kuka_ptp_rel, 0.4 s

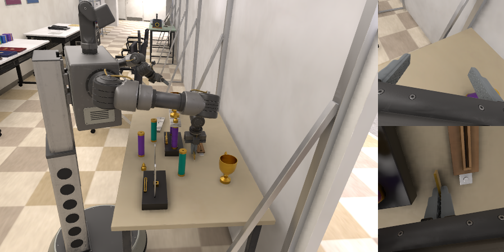R joints 82 17 -109 89 -64 -7 87, 523 -117 27, 3 8 -100, 96 -28 0, 3. L joints 35 64 -24 115 -73 -61 -48, 570 529 221, 72 39 -57, 47 -88 0, 110. Torso joints 731. Base. Camera -73 -1170 786, 42 79 -45, 90 -43 7

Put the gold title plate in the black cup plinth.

R: PTP_REL {A1 4.91, A2 0.55, A3 2.85, A4 1.44, A5 -4.44, A6 4.15, A7 1.31}
R: GRIP(3.7)
L: PTP_REL {A1 -0.02, A2 -0.01, A3 0.00, A4 -0.06, A5 0.10, A6 0.01, A7 -0.12}
